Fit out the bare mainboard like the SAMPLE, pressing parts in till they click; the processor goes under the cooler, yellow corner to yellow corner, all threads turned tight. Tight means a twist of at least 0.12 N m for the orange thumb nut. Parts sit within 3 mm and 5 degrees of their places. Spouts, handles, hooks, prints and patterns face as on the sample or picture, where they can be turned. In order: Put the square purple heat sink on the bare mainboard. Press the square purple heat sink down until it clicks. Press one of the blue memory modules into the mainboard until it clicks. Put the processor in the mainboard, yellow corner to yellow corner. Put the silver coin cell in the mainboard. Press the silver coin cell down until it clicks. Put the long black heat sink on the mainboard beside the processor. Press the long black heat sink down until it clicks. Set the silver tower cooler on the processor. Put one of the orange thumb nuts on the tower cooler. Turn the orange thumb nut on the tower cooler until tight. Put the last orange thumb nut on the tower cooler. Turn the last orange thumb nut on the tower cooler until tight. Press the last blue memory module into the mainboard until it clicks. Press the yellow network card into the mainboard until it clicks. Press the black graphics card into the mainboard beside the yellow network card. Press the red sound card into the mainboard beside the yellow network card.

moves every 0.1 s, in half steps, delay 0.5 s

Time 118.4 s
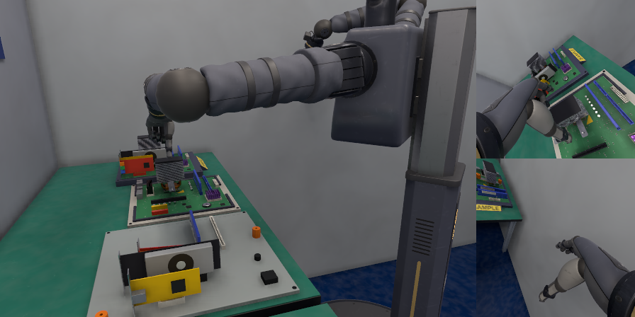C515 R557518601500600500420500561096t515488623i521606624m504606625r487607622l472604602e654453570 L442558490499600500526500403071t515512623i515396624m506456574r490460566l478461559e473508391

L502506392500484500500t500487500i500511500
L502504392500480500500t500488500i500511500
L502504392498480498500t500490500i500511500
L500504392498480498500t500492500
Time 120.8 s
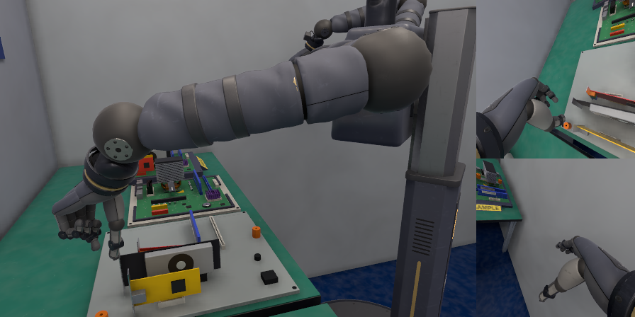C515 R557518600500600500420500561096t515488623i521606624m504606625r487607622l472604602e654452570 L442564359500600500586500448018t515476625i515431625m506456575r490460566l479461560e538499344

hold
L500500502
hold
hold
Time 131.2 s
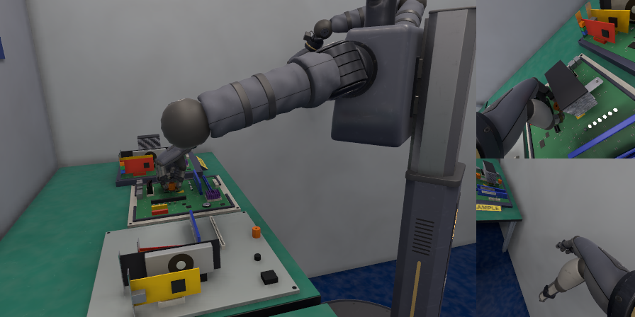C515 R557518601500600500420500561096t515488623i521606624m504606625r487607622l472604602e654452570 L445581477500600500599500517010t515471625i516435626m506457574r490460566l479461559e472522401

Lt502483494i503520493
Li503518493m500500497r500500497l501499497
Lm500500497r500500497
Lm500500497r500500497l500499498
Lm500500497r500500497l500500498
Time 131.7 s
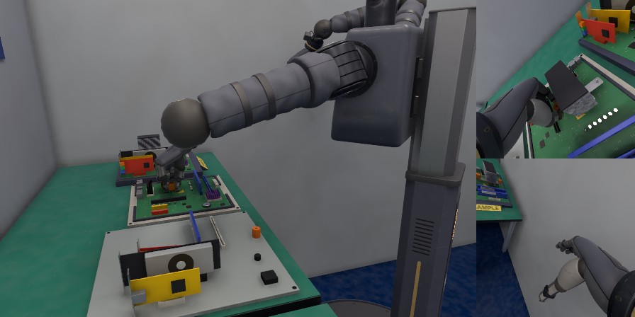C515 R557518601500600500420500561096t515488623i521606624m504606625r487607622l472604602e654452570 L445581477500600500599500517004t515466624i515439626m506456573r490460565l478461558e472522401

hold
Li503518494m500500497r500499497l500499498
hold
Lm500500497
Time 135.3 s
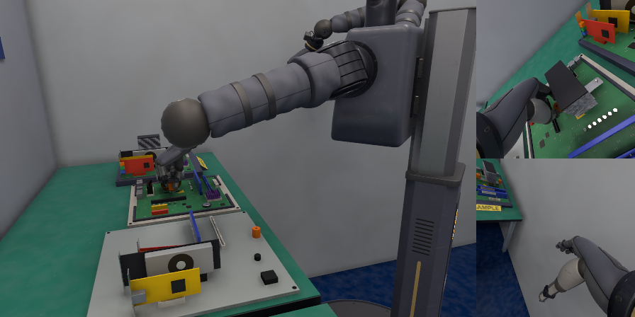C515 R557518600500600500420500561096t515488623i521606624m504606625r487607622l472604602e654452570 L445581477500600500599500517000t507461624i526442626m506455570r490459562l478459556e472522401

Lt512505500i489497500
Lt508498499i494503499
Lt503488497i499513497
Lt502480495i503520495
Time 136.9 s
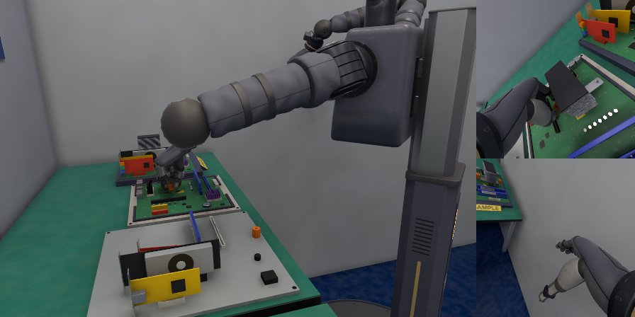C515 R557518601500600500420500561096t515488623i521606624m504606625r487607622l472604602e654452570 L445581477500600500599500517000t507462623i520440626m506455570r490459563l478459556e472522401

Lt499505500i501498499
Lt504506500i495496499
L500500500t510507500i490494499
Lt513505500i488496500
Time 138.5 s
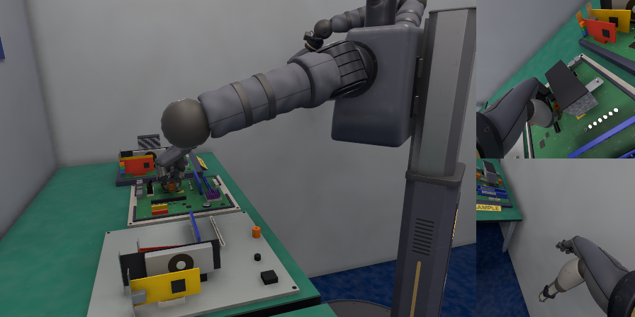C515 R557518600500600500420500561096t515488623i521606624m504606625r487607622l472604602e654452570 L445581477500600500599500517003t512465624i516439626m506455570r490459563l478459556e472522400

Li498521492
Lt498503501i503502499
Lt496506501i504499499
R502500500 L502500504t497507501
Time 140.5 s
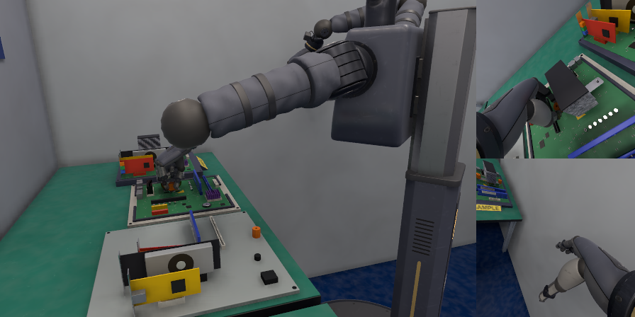C515 R557518600500600500420500561096t515488623i521606624m504606625r487607622l472604602e654452570 L445581477500600500599500517002t510464624i516440626m506455570r490459563l478459556e472522400

Lt498502501i502502499
R502500500 L504500504t497506501i503499499
Lt496506501i503499499
L502500502t500506501i500498500
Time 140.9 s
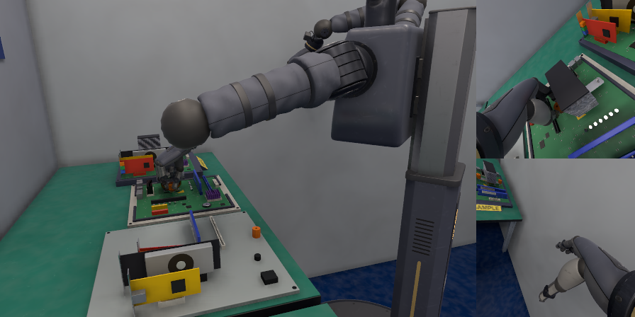C515 R557518600500600500420500561096t515488623i521606624m504606625r487607622l472604602e654452570 L445581476500600500599500517000t507460623i522441626m506455570r490459563l478459556e472522400

R500500500 Lt505507500i494495500
Lt511507500i489494500
Lt513505500i489496500
Lt509499500i494502500
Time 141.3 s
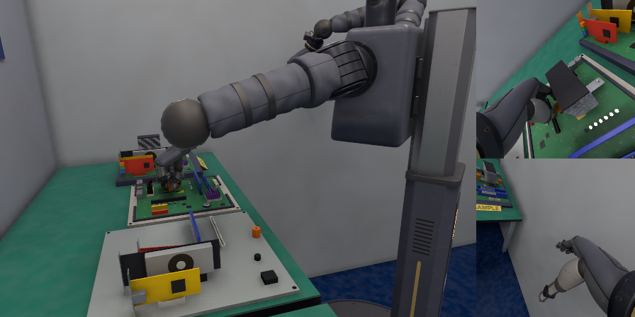C515 R557518600500600500420500561096t515488623i521606624m504606625r487607622l472604602e654453570 L445581477499600500599501517000t503460623i527441626m506455570r490459563l478459556e472522400

Lt505490498i499511498
Lt502481495i502519495
Lt501480494i503521493
Lt496482494
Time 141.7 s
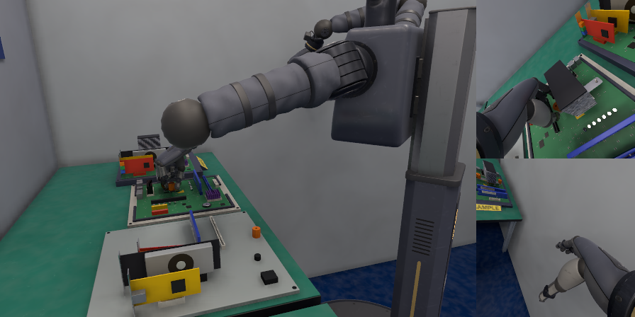C515 R558518600500600500420500561096t515488623i521606624m504606625r487607622l472604602e654453570 L445581477500600500599500517007t508468624i522436626m506455570r490459563l478459556e472522401

Lt497481494i504520493
L500500498i504521492
Lt501480493
Lt503479494i500521492
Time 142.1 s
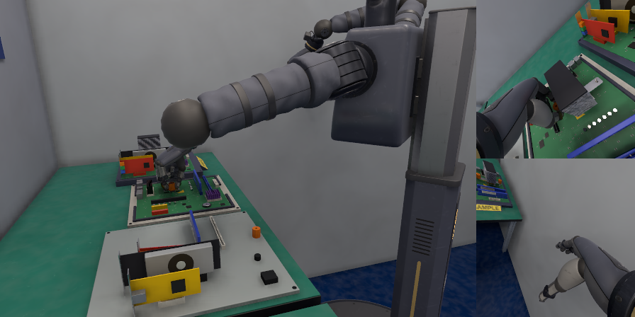C515 R557518600500600500420500561096t515488623i521606624m504606625r487607622l472604602e654453570 L445581477500600500599500517004t516466624i516438626m506455570r490459563l478459556e472522401

hold
Lt505479494
Lt506479494
hold
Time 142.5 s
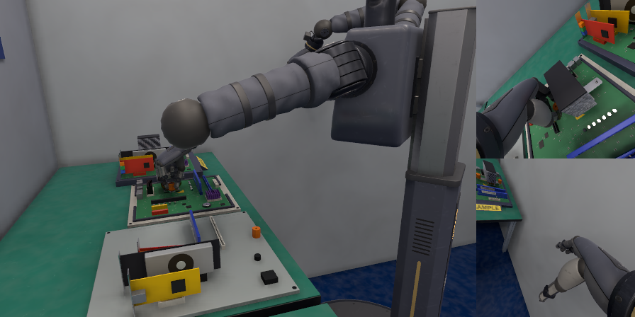C515 R557518601500600500420500561096t515488623i521606624m504606625r487607622l472604602e654453570 L445581477500600500599500517002t511465624i520440626m506455570r490459563l478459556e472522401

Lt495499500i506503500
Lt493501499i509501499
Lt495502499i506500499
Lt502505500i498496499
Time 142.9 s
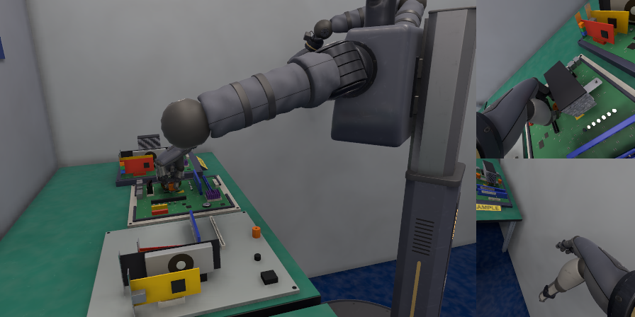C515 R558518601500600500420500561096t515488623i521606624m504606625r487607622l472604602e654453570 L445581477500600500599500517001t508463624i520440626m506455570r490459563l478459556e472522401

Lt509507500i491494500
L500500502t513506500i488495500
L500500502t510502500i491499500
Lt505494499i496507499
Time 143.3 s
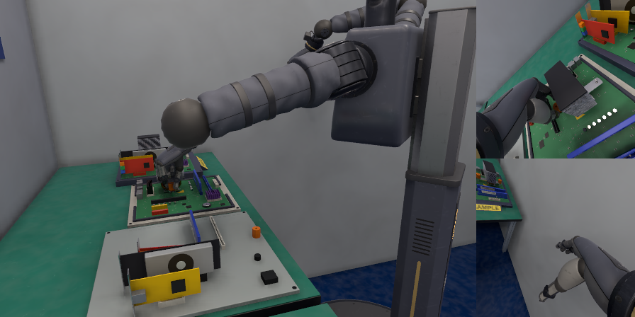C515 R557518601500600500420500561096t515488623i521606624m504606625r487607622l472604602e654453570 L445581477500600500599500517000t504463624i526441627m506455570r490459563l478459556e472522401

Lt502484496i501516496
Lt501479494i503521494
Lt497481494i504520493
hold
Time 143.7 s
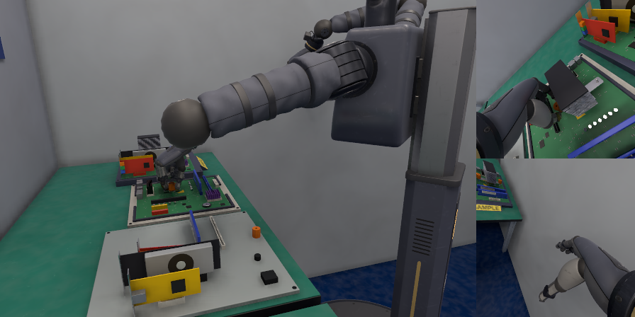C515 R557518600500600500420500561096t515488623i521606624m504606625r487607622l472604602e654453570 L445581477500600500599500517009t511469624i519435626m506455570r490459563l478459556e472522401

L500500498t498481494i503520493
Lt501480493i502521492
hold
Lt503479494
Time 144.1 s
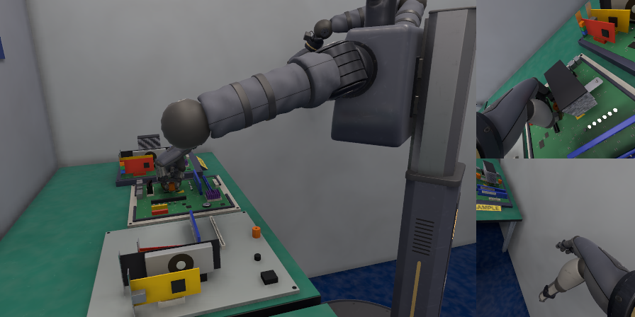C515 R557518600500600500420500561096t515488623i521606624m504606625r487607622l472604602e654453570 L445581477500600500599500517004t516466624i515439626m506455570r490459563l478459556e472522401

Lt504478494
Lt505478495i501521493
hold
Lt496498500i504503500
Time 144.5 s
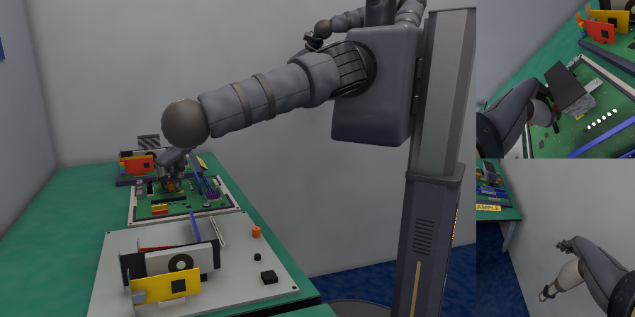C515 R557518601500600500420500561096t515488623i521606624m504606625r487607622l472604602e654453570 L445581477500600500599500517003t510465624i518440626m506455570r490459563l478459556e472522401

Lt495503500i502499499
Lt496504500i502498499
Lt500505500i499497500
Lt507507500i494494500
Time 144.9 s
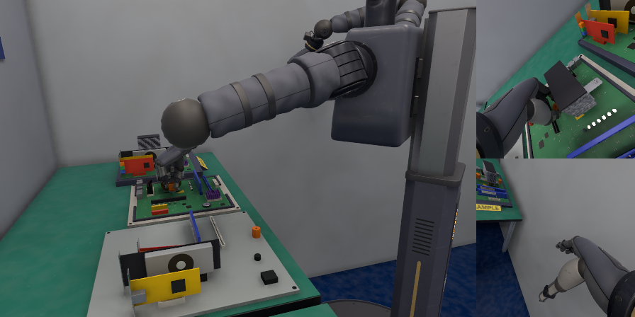C515 R558518601500600500420500561096t515488623i521606624m504606625r487607622l472604602e654453570 L445581477500600500599500517000t508463625i522440626m506455570r490459563l478459556e472522401

Lt512506500i489494500
Lt512505500i489497500
L500498502t507498499i494503499
Lt503488497i499513497
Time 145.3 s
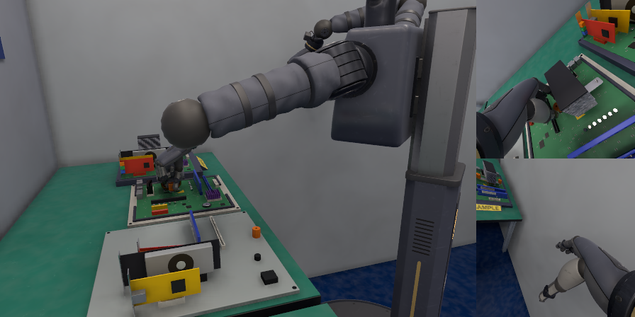C515 R557518601500600500420500561096t515488623i521606624m504606625r487607622l472604602e654453570 L445581477500600500599500517000t502463624i528441626m506455570r490459563l478459556e472522401

Lt502480495i503520495
Lt497481495i503521494
Lt497482494i503520493
Lt498481493i504521492
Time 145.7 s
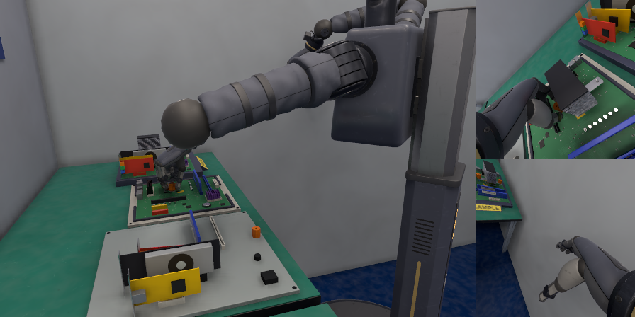C515 R557518600500600500420500561096t515488623i521606624m504606625r487607622l472604602e654453570 L445581477500600500599500517010t513470625i517435626m506455570r490459563l478459556e472522400

L500502498t499480493
Lt500479493
hold
Lt503478494i502521492
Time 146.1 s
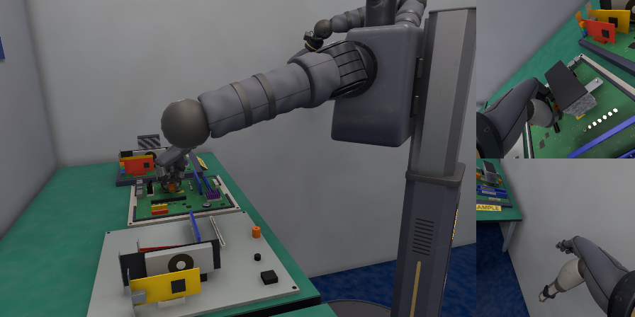C515 R557518600500600500420500561096t515488623i521606624m504606625r487607622l472604602e654453570 L445581477500600500599500517004t515466624i515439626m506455570r490459563l478459556e472522401

hold
Lt504478494
Lt496497500i503504500
Lt494500500i504502500
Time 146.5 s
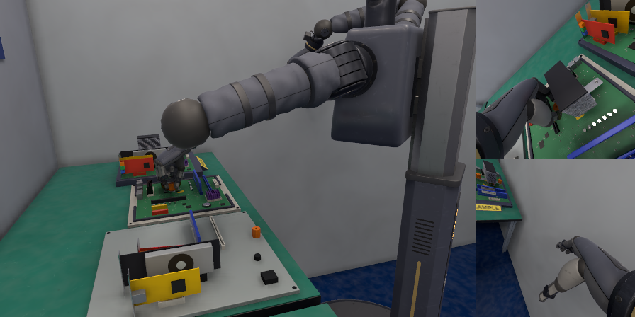C515 R557518601500600500420500561096t515488623i521606624m504606625r487607622l472604602e654453570 L445581477499600500599500517003t511465624i518439626m506455570r490459563l478459556e472522401

Lt495502500i505501499
Lt498504500i501499499
Lt504506499i496496499
Lt510507500i490494500
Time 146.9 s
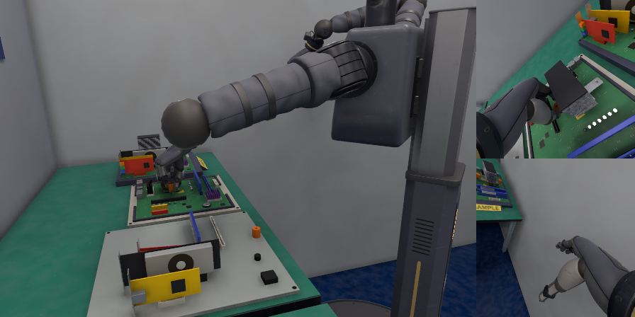C515 R558518600500600500420500561096t515488623i521606624m504606625r487607622l472604602e654453570 L445581477500600500599500517000t508463625i523440626m506455570r490459563l478459556e472522401

Lt513505500i488495500
Lt509501500i492500500
Lt505492498i498509498
Lt502483495i502518495
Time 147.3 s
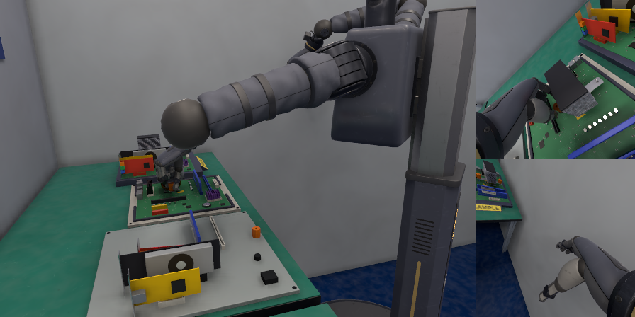C515 R557518600500600500420500561096t515488623i521606624m504606625r487607622l472604602e654453570 L445581477500600500599500517001t502464625i528441626m506455570r490459563l478459556e472522401

Lt501480494i503521494
Lt497481494
Li504520493
Lt499480493i504521492
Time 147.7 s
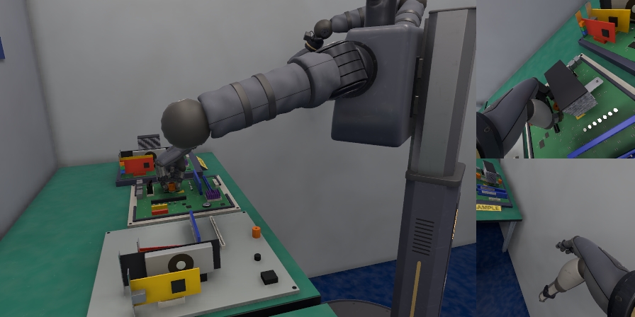C515 R557518600500600500420500561096t515488623i521606624m504606625r487607622l472604602e654453570 L445581477500600500599500517010t515470624i516435626m506455570r490459563l478459556e472522401

hold
Lt501479494
Lt502478494
hold
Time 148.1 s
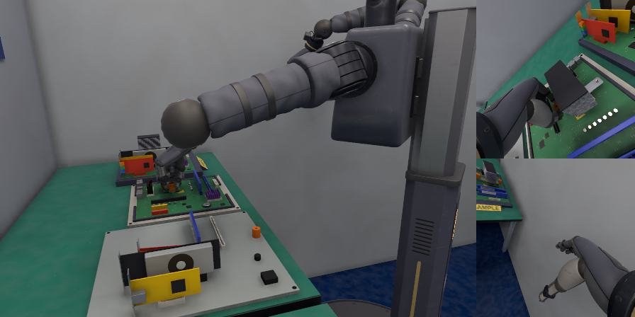C515 R557518600500600500420500561096t515488623i521606624m504606625r487607622l472604602e654453570 L445581477500600500599500517004t514466624i515439626m506455570r490459563l478459556e472522401

Lt503478494i503521493
Lt503478494
Lt493497499i507504499
Lt492501499i504501499
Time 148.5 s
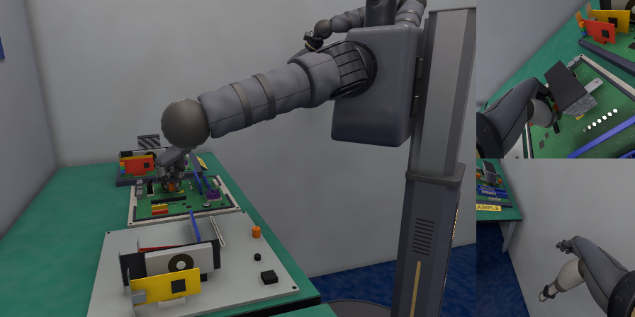C515 R557518601500600500420500561096t515488623i521606624m504606625r487607622l472604602e654453570 L445581477500600500599500517003t512465624i517439626m506455570r490459563l478459556e472522401

L500500500t495503500i502499499
L502498500t501506500i498497499
Lt508507500i492494500
Lt512506500i488495500
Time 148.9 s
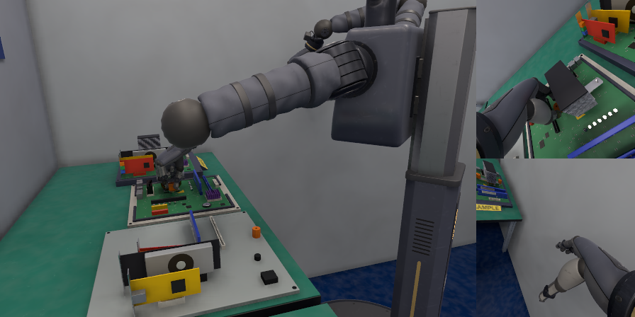C515 R558518600500600500420500561096t515488623i521606624m504606625r487607622l472604602e654453570 L445581477500600500599500517000t509463625i524441627m506455570r490459563l478459556e472522401

Lt511503500i490498500
Lt507495499i496505499
Lt503486497i501515497
Lt502480494i503521494
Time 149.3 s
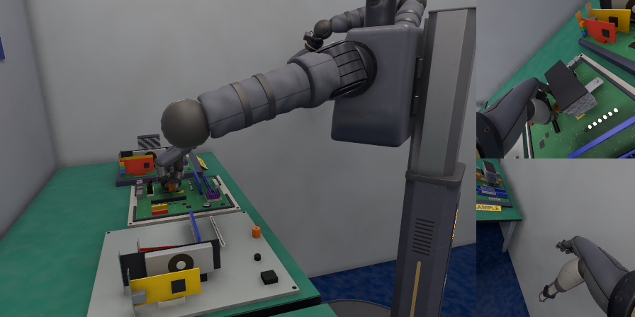C515 R557518600500600500420500561096t515488623i521606624m504606625r487607622l472604602e654453570 L445581477500600500599500517002t502465624i527440626m506455570r490459563l478459556e472522400

Lt497481494i503521493
hold
Lt498481494i504520493
Lt500480494
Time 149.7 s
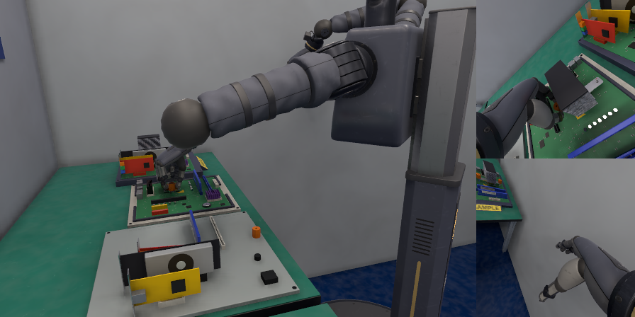C515 R557518600500600500420500561096t515488623i521606624m504606625r487607622l472604602e654453570 L445581477500600500599500517008t516469624i515436626m506455570r490459563l478459556e472522401

Li504521492
Lt504480494
Lt505480494
Lt507481495i499521492
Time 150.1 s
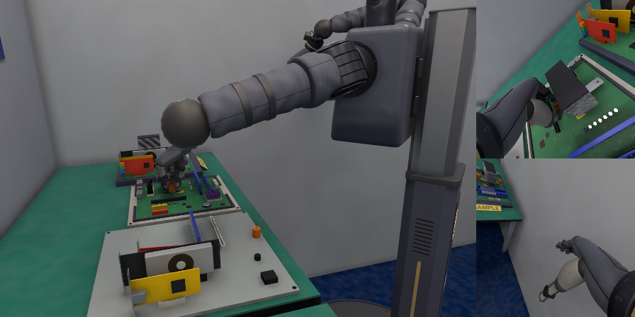C515 R557518600500600500420500561096t515488623i521606624m504606625r487607622l472604602e654453570 L445581477500600500599500517003t513465624i515439626m506455570r490459563l478459556e472522400

hold
Lt499502501i501502500
Lt497507502i499497500
Lt497508502i500497500
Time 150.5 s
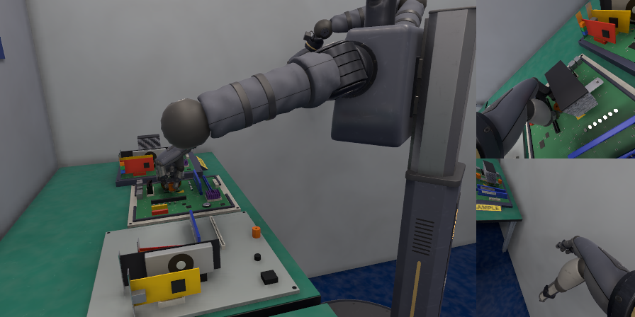C515 R557518600500600500420500561096t515488623i521606624m504606625r487607622l472604602e654453570 L445581477500600500599500517000t507462623i522440626m506455570r490459563l478459556e472522401

Lt500507501i499497500
Lt506507500i495495500
Lt512507500i490494500
Lt513505500i489496500
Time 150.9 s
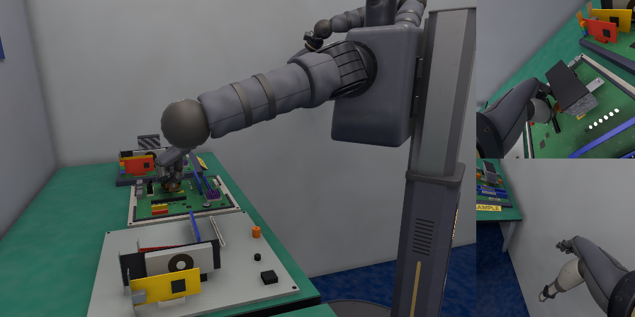C515 R557518600500600500420500561096t515488623i521606624m504606625r487607622l472604602e654453570 L445581476499600500599500517000t504456622i528444626m506455570r490459563l478459556e472522400

Lt508499499i493502499
Lt504489498i499511498
Lt501481495i502519495
Lt501480494i503521494
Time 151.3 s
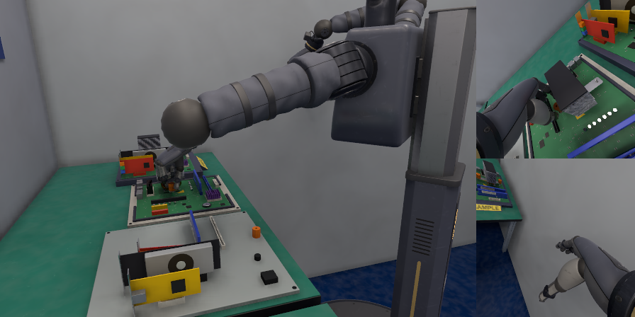C515 R558518600500600500420500561096t515488623i521606624m504606625r487607622l472604602e654453570 L445581477500600500599500517004t504466624i526439626m506455570r490459563l478459556e472522401

Lt497482494
Lt497481494i503520493
Li504521492
Lt499480493
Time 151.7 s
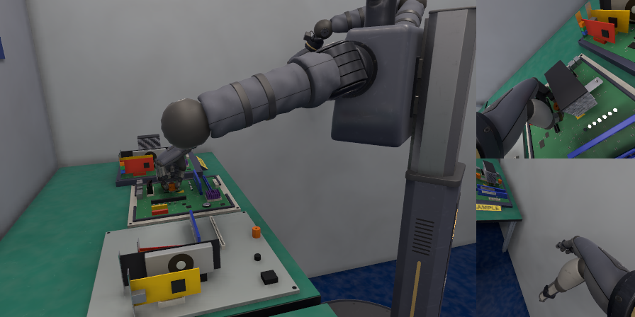C515 R557518601500600500420500561096t515488623i521606624m504606625r487607622l472604602e654453570 L445581477500600500599500517005t516467624i516438625m506455570r490459563l478459556e472522401

Lt501479493
Lt503479494
Lt504478494i501521492
Lt504478495i501521493
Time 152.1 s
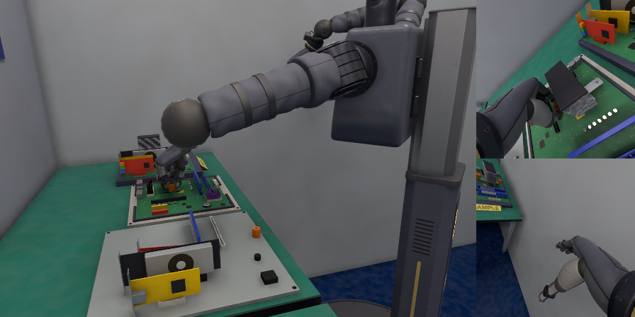C515 R557518601500600500420500561096t515488623i521606624m504606625r487607622l472604602e654453570 L445581477500600500599500517003t514466624i515439626m506455570r490459563l478459556e472522401

hold
Lt495500499i504503499
Lt494502499i505500499
Lt496504500i503499499
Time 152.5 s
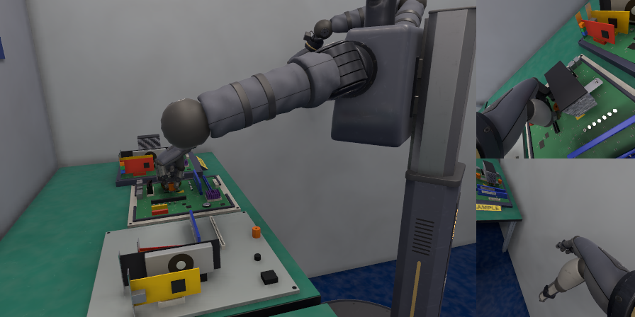C515 R557518601500600500420500561096t515488623i521606624m504606625r487607622l472604602e654453570 L445581477499600500599500517002t510464624i519440626m506455570r490459563l478459556e472522401

Lt501506500i497496499
Lt508507500i491494500
Lt513506500i488495500
Lt511502500i491499500
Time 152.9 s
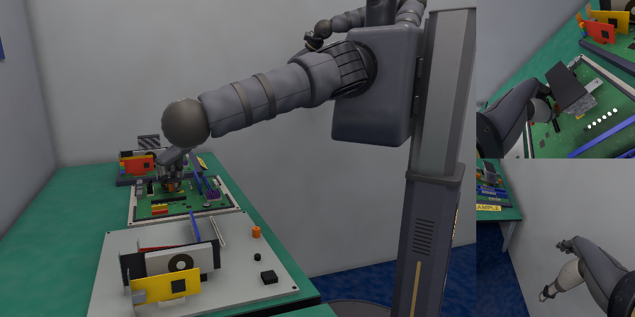C515 R558518601500600500420500561096t515488623i521606624m504606625r487607622l472604602e654453570 L445581477500600500599500517000t506461625i525441627m506455570r490459563l478459556e472522401

L500500502t506494499i497507499
Lt502484496i501516496
Lt501479494i503521494
L500500498t497482494i503520493
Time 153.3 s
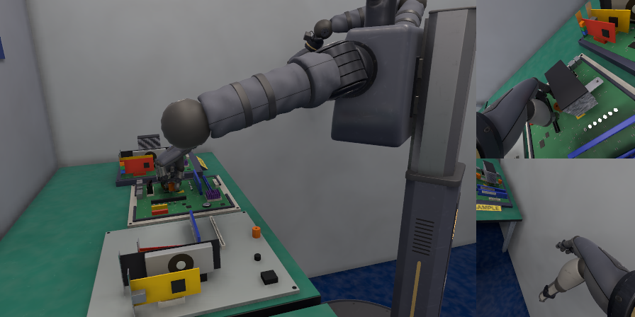C515 R557518600500600500420500561096t515488623i521606624m504606625r487607622l472604602e654453570 L445581477500600500599500517006t506467624i524437626m506455570r490459563l478459556e472522400

Lt497482494i503520493
L500500498t498481494i504521493
Lt499480493i504521492
Lt500479493
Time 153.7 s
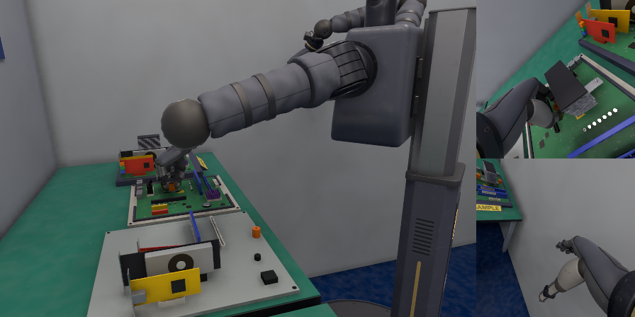C515 R557518600500600500420500561096t515488623i521606624m504606625r487607622l472604602e654453570 L445581477500600500599500517004t516466624i516438626m506455570r490459563l478459556e472522401

Lt501478494i502521492
Lt502478494
Li502521493
Lt504478494
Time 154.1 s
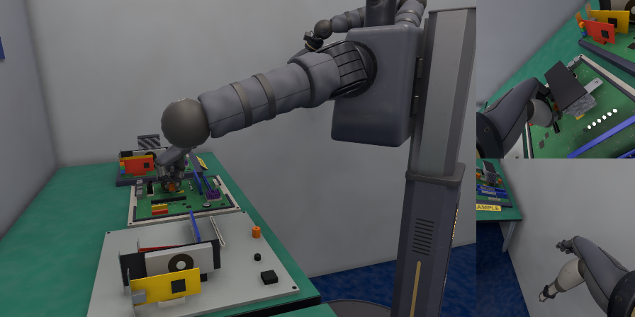C515 R557518601500600500420500561096t515488623i521606624m504606625r487607622l472604602e654453570 L445581477500600500599500517003t513465624i517439626m506455570r490459563l478459556e472522401

Lt493497499i505504499
Lt492500499i505502499
Lt494502499i505500499
Lt500505500i500498499
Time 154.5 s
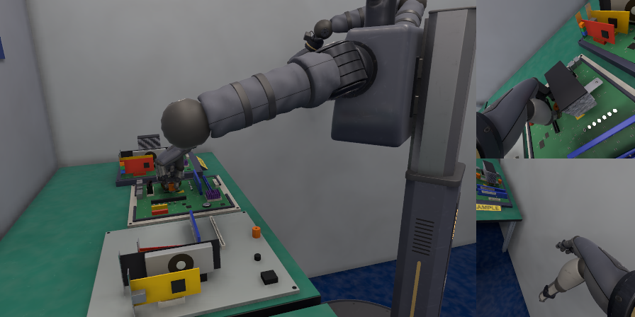C515 R558518601500600500420500561096t515488623i521606624m504606625r487607622l472604602e654453570 L445581477500600500599500517002t511464625i520439626m506455570r490459563l478459556e472522401

Lt507507500i494495500
L500498502t512506500i489494500
L500498502t512504500i489496500
Lt507497499i494503499
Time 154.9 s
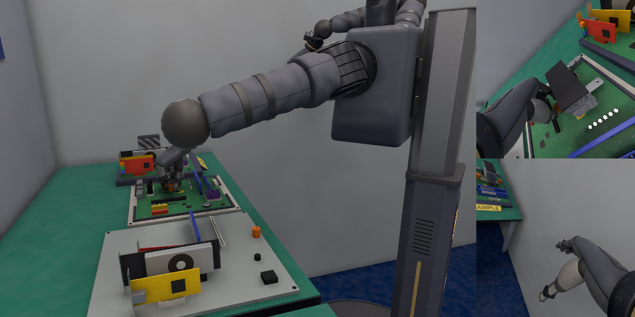C515 R557518600500600500420500561096t515488623i521606624m504606625r487607622l472604602e654453570 L445581477500600500599500517000t503462624i527441626m506455570r490459563l478459556e472522400

Lt503488497i499513497
Lt501480495i502520495
Lt497481495i503521494
Lt497482494
